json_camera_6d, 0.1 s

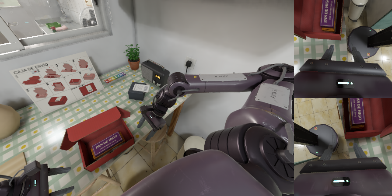R -16 164 527, -45 79 41, -56 -61 56, 67. L -292 300 396, 42 38 83, 56 61 -56, 60. Base. Camera 592, 0 -70 -72
{"right": {"position": [-0.016, 0.164, 0.527], "rotation": [-0.692, -0.022, -0.721, -0.561, -0.613, 0.557], "gripper": 0.067}, "left": {"position": [-0.292, 0.300, 0.396], "rotation": [0.714, -0.699, -0.038, 0.563, 0.605, -0.563], "gripper": 0.060}, "base": [0.000, 0.000, 0.000]}

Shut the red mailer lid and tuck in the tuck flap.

{"right": {"position": [-0.030, 0.197, 0.526], "rotation": [-0.697, -0.031, -0.716, -0.561, -0.599, 0.572], "gripper": 0.027}, "left": {"position": [-0.264, 0.313, 0.414], "rotation": [0.700, -0.713, -0.044, 0.563, 0.589, -0.579], "gripper": 0.020}, "base": [0.000, 0.000, 0.000]}
